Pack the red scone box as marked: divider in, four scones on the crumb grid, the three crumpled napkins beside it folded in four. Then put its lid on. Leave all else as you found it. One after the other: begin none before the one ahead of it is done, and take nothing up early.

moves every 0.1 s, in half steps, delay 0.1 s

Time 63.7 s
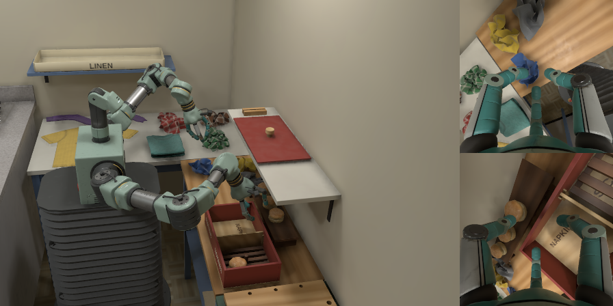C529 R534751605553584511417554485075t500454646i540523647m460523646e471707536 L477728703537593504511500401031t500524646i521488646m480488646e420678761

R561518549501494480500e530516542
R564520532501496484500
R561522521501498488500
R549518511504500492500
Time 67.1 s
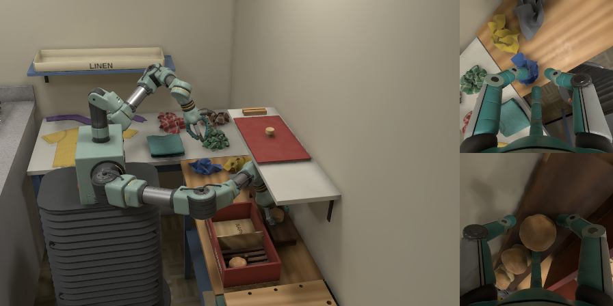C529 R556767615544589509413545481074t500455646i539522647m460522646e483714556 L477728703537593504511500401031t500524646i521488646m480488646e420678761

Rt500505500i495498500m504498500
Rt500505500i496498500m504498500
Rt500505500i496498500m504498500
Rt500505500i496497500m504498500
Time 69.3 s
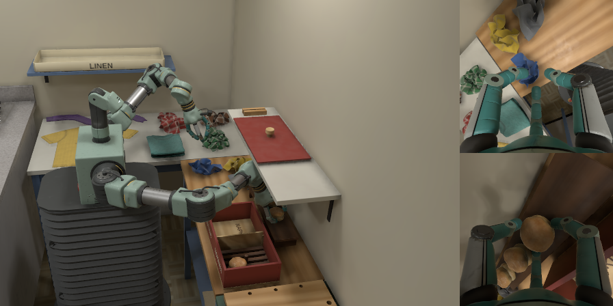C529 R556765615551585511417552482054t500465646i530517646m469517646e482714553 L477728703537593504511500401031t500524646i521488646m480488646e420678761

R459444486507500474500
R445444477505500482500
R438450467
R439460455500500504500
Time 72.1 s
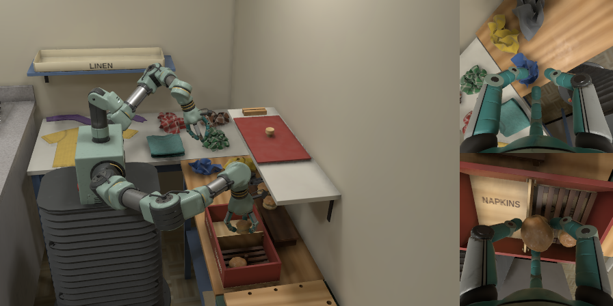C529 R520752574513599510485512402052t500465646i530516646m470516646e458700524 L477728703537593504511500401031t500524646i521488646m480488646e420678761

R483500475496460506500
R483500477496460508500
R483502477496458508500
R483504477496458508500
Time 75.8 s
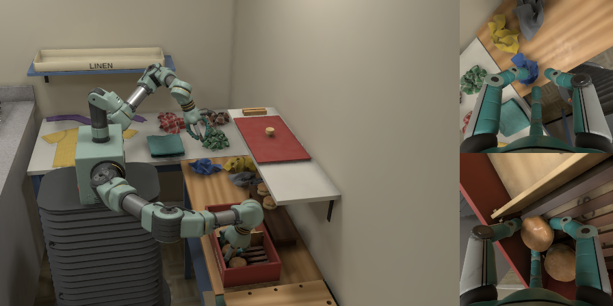C529 R508773565474593527561537430053t500465646i530517646m470516646e459710522 L477728703537593504511500401031t500524646i521488646m480488646e420678761

hold
Rt500503499i497498499m502499499
R498496502t500501500i499500500m501500500
Rt500498500i501501500m499501500
Rt500497500i503501500m498501500
Rt500496500i504502500m496502500
Rt500496500
hold
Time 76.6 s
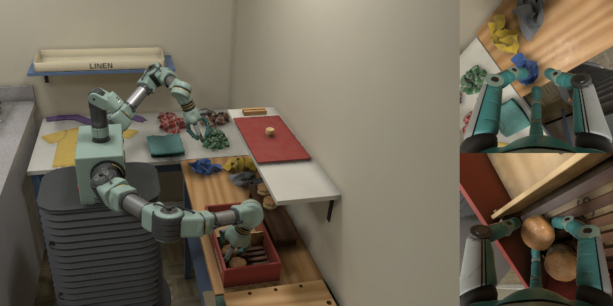C529 R508773565474593527561537430061t500461646i534519647m467518646e459709522 L477728703537593504511500401031t500524646i521488646m480488646e420678761

Ri502501500m498501500
Rt500499500i502502500m498502500
Rm499502501
Rt500499501
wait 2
R496484500498500496500
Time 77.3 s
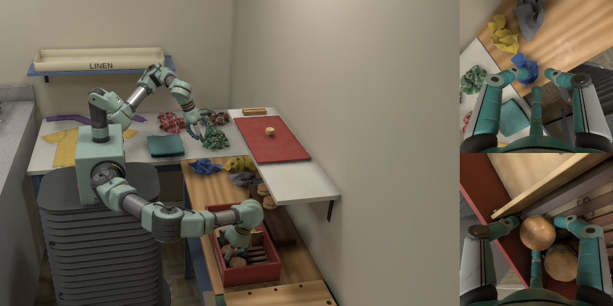C529 R508773565474593527561537430066t500459647i536521646m464521647e459709522 L477728703537593504511500401031t500524646i521488646m480488646e420678761

R498472500494500492500
R498452500487500487500
R500438502481500483500
R502426506477500477500e490452505
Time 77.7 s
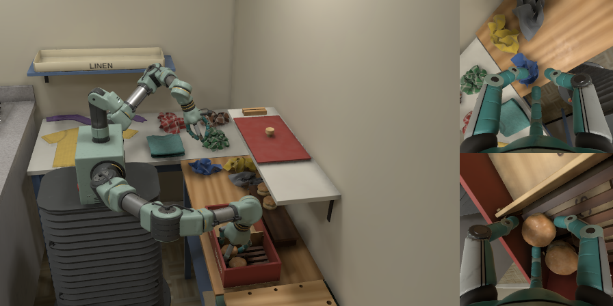C529 R509769564477594524563533429066t500459647i536521646m464521647e458708521 L477728702537593504511500401031t500524646i521488646m480488646e420678761

R507424510477500477500
R506444508483500483500
hold
hold
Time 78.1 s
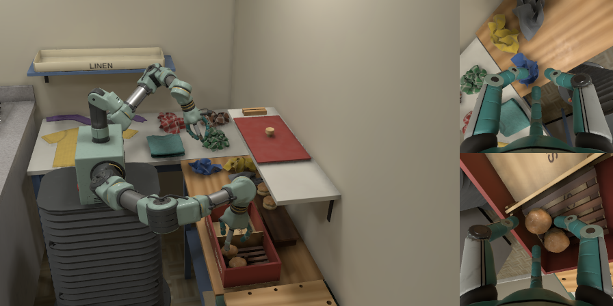C529 R510757565490599510566515426066t500459647i536521646m464521647e456700522 L477728703537593504511500401031t500524646i521488646m480488646e420678761

hold
hold
R496496502
R500488508498500492500t500495500i504502500m496502500
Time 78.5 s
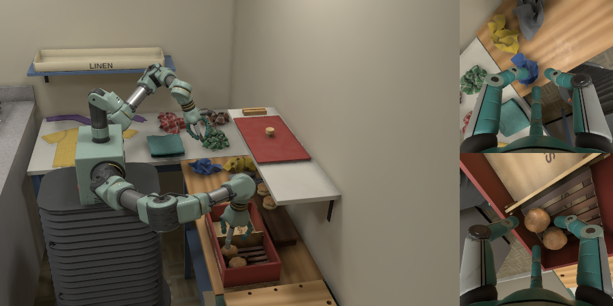C529 R510757565490599510566514426066t500459647i536521646m464521647e456700522 L477728702537593504511500401031t500524646i521488646m480488646e420678761

R509476518495500482500
R518468533492500472500i503502500m496502500
R521468553494502468500
R520474571498502468500
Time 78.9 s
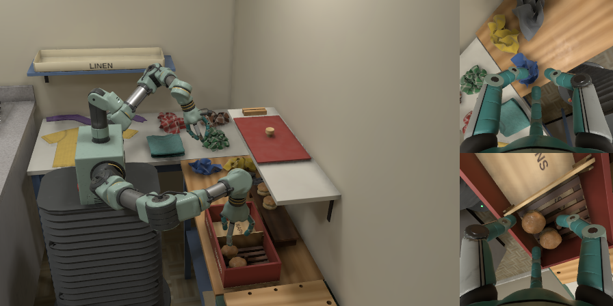C529 R513753569503600506567503426075t500454647i539523646m461523647e456698522 L477728702537593504511500401031t500524646i521488646m480488646e420678761

R519480581500500472500
R517484585503500474500
R515486585503500474500
R515490585503500474500
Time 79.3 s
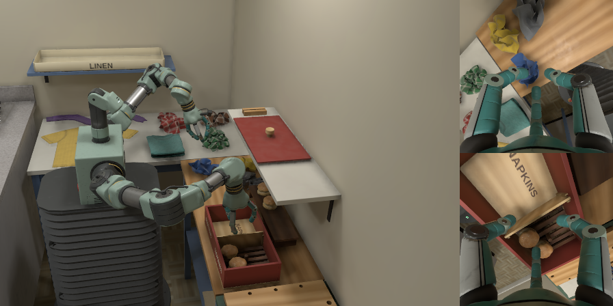C529 R517751582517598507566493425075t500454647i540523646m460523647e458697525 L477728703537593504511500401031t500524646i521488646m480488646e420678761

R515492583501500474500
R517494585501500476500
R517496583503500478500
R517498585505500480500
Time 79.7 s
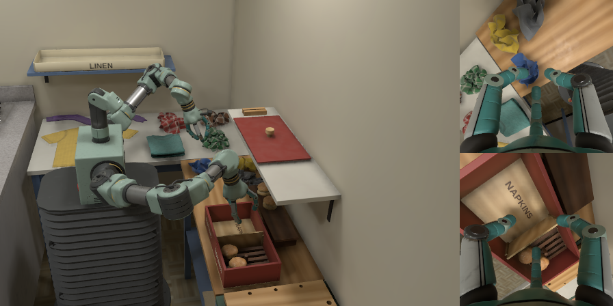C529 R521750596532595507564484425075t500454647i540523646m460523647e464695531 L477728703537593504511500401031t500524646i521488646m480488646e420678761

R515500583505500480500
R513502585505500482500
R513502585505498482500
R513504585503500484500
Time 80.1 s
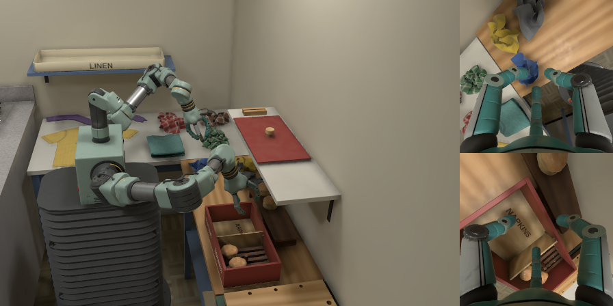C529 R524750613543590509562478425075t500454647i540523646m460523647e472695542 L477728703537593504511500401031t500524646i521488646m480488646e420678761

R517504583503500482500
R523506581505500482500
R530508574505500480500
R544512564505500480500
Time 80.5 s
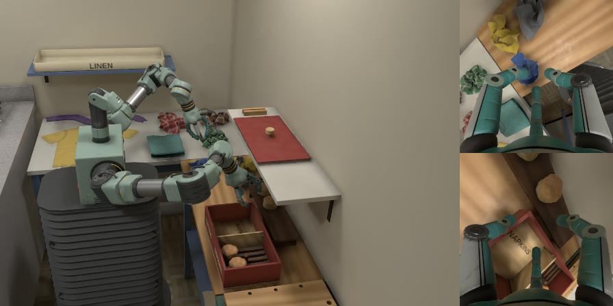C529 R529752627552584511559473424075t500454647i540523646m460523647e478695553 L477728703537593504511500401031t500524646i521488646m480488646e420678761

R557516549505500480500
R566518534505500484500
R563520522503498488500
R555518513502498492500
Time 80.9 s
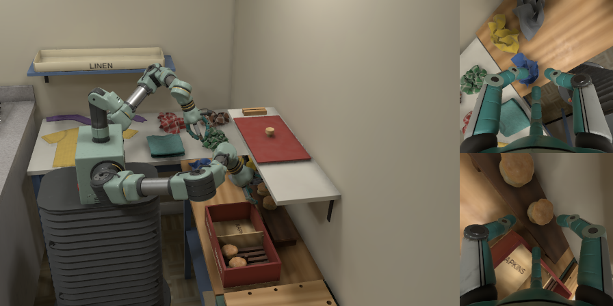C529 R538754634560579513557469423075t500454647i540523646m460523647e481698559 L477728703537593504511500401031t500524646i521488646m480488646e420678761

R540514506502500494500
R526508503
hold
R504500500500500498500
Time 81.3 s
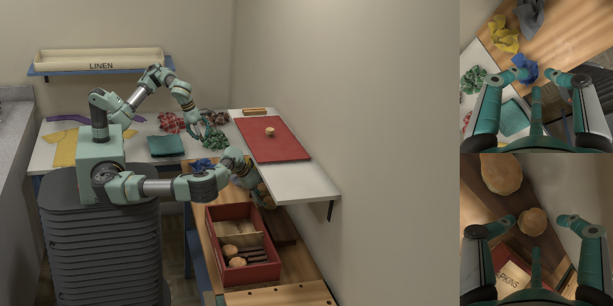C529 R546757635562577513556468423075t500454647i540523646m460523647e483702562 L477728703537593504511500401031t500524646i521488646m480488646e420678761

hold
R498498498
hold
R498498500
R502502502500500502500
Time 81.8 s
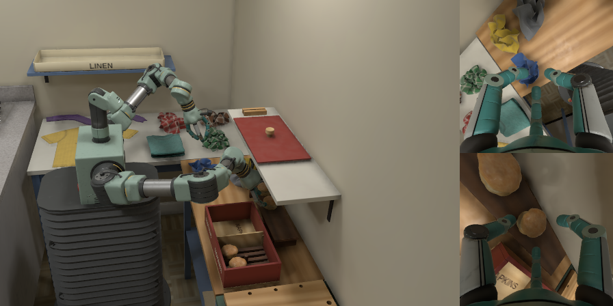C529 R546757635563577513556468423075t500454647i540523646m460523647e483702562 L477728703537593504511500401031t500524646i521488646m480488646e420678761

R506510504500500506500
R510518505498500508500
R514522505497500512500
R514526505497500514500
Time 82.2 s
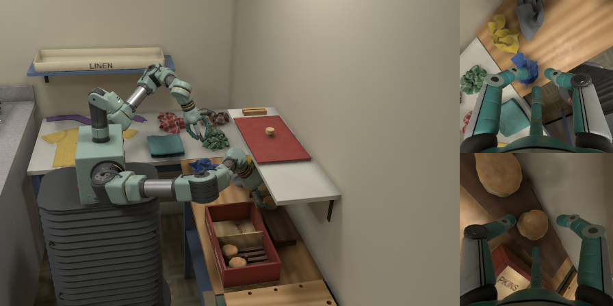C529 R548760636559579513557470424075t500454647i540523646m460523647e484704564 L477728703537593504511500401031t500524646i521488646m480488646e420678761

R512526505497500516500
R510524503497500516500
R508518502495500516500
R504514500497500516500
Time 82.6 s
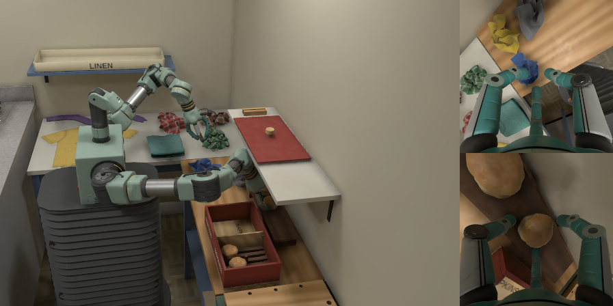C529 R550765637552585511559473424075t500454647i540523646m460523647e485705568 L477728703537593504511500401031t500524646i521488646m480488646e420678761

R502510500497500514500
R500506500499500510500
R500502500498500506500
R498500498
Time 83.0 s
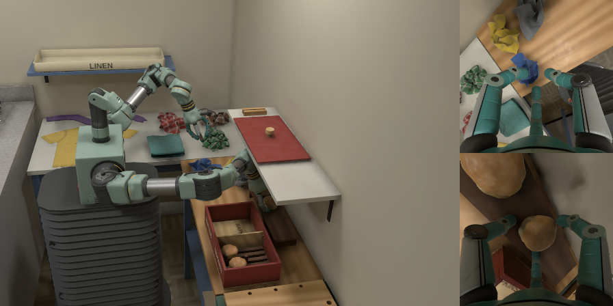C529 R550767637545589510561477425075t500454647i540523646m460523647e486706571 L477728703537593504511500401031t500524646i521488646m480488646e420678761

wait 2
Rt500505500i496498500m504497500
hold
Rt500505500i496498500m504497500
Rt500505500i500501500m504498500
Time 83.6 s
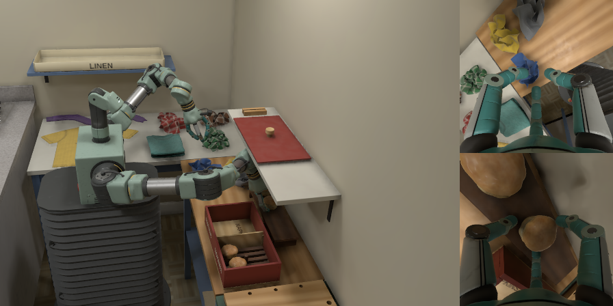C529 R550767637544589509562477425070t500458647i538522647m463521647e486706572 L477728703537593504511500401031t500524646i521488646m480488646e420678761

Rt500505500m505498500
Rt500506500i501500500m505498500
Rt500506500m505497500
Rt500506500m500500499
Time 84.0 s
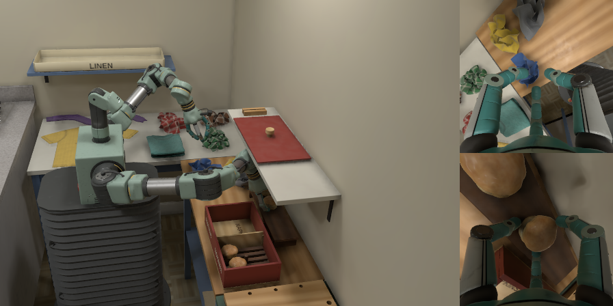C529 R550767636544589509562477425063t500463647i538522647m467519647e486706572 L477728703537593504511500401031t500524646i521488646m480488646e420678761

Rt500502499i498499500m502499499
Rt500504498i492496499m507496498
Rt500506498i489494498m511493497
Ri490495498
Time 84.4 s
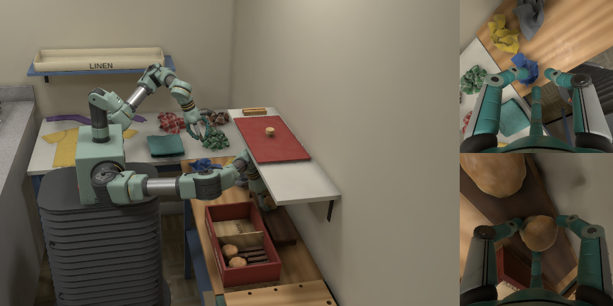C529 R550767636544589509562477425060t500466646i538522647m468519646e486706572 L477728703537593504511500401031t500524646i521488646m480488646e420678761

Rm509495498
hold
Rm509496498
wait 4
R498496498
hold
hold
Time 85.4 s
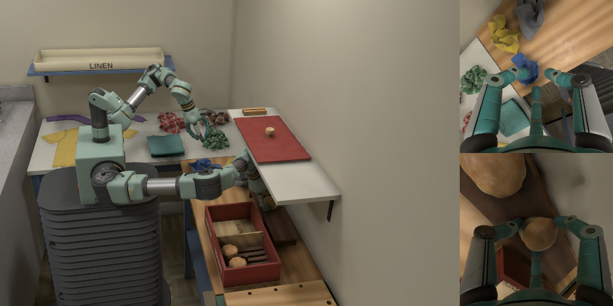C529 R550767636544589509562477425056t500468646i536521646m470517646e486706572 L477728703537593504511500401031t500524646i521488646m480488646e420678761

R496494496502500494500
R496488496503500488500
R494478496505500480500
R490468497505500474500
R476456493506500472500
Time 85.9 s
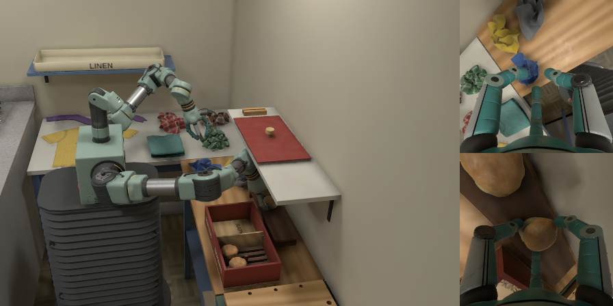C529 R550766636549586511560475424055t500468646i535521646m470517646e486706569 L477728703537593504511500401031t500524646i521488646m480488646e420678761

R463448488507500474500
R449446481505500482500
R442452471
R444460459500500502500
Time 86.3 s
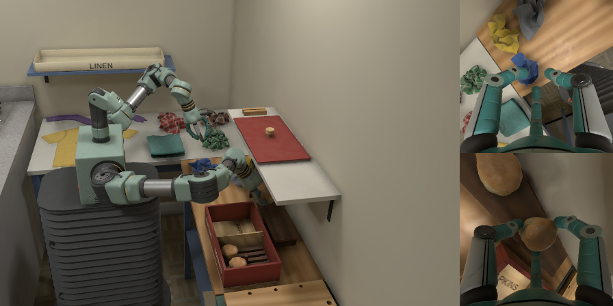C529 R546758635562577513556468423055t500468646i535520646m471517646e483702562 L477728703537593504511500401031t500524646i521488646m480488646e420678761

R447468447498500508500
R454476438497504514500
R462482430497508516500m507498498
R470488426499510516500
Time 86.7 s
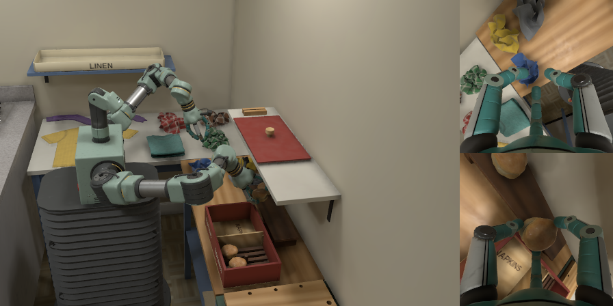C529 R536752627560579513556469423055t500468646i535520646m471517646e478698553 L477728703537593504511500401031t500524646i521488646m480488646e420678761

R478492423501512514500
R483492421501514512500
R487492421499514512500
R491494420499514512500
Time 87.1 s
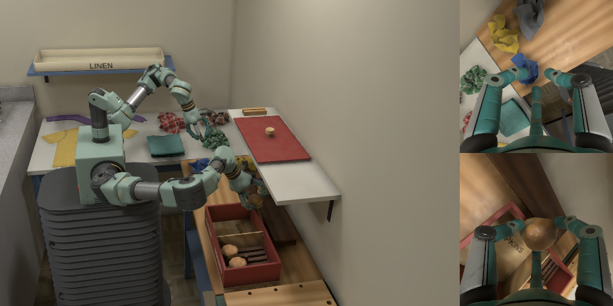C529 R532751613554584509553474419055t500468646i535520646m471517646e473697543 L477728703537593504511500401031t500524646i521488646m480488646e420678761

R493494420499514512500
R495494420501514512500
R497494420501514512500
R499494420501514512500
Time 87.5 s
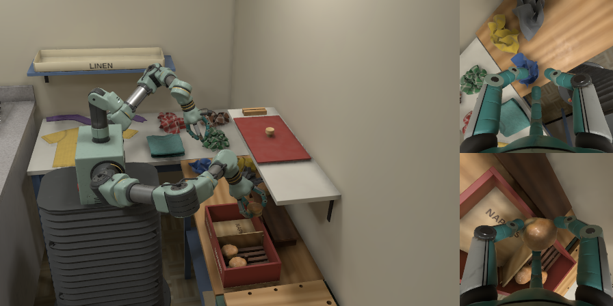C529 R531750598548588504548478415055t500468646i535520646m471517646e466697533 L477728703537593504511500401031t500524646i521488646m480488646e420678761

R499496420499514512500e474498469
R499498420499516510500
R499498420499518510500
R501502420499518510500
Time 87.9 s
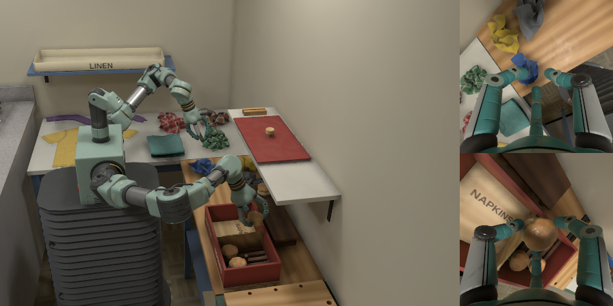C529 R531750585542591501542481411055t500468646i535520646m471517646e462697529 L477728703537593504511500401031t500524646i521488646m480488646e420678761

R501502420499520510500
R503504420498518508500
R504506422498518508500
R506508422498518508500
